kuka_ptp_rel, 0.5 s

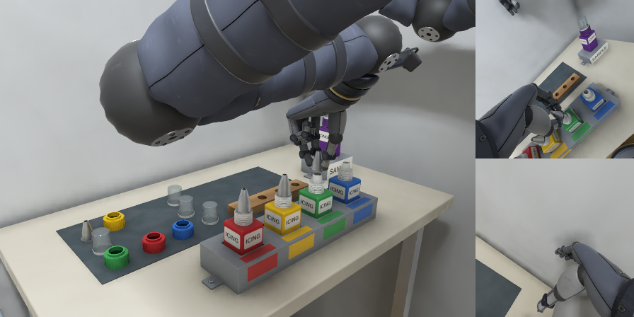R joints 64 26 -41 83 36 -89 32, 681 -190 314, 0 0 -100, 100 0 0, 96, tips 15 -12 123, 21 106 124, 4 106 125, -13 107 122, -28 104 102. L joints 56 17 -90 120 20 -94 83, 387 -47 137, 0 0 -100, -97 26 0, 11, tips 16 -33 124, 24 -59 125, 6 -60 125, -10 -42 56, -22 -41 51. Torso joints 826. Camera 21 504 374, 67 -66 -34, -70 -72 0

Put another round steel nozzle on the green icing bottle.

L: PTP_REL {A1 -1.34, A2 0.18, A3 -1.18, A4 -1.35, A5 -1.88, A6 1.65, A7 0.20}
L: GRIP(0.0)
L: SET_thumb({thumb_x -1.0, thumb_y 0.7, thumb_z 0.2})
L: SET_little({little_x -0.6, little_y -1.3, little_z -0.5})
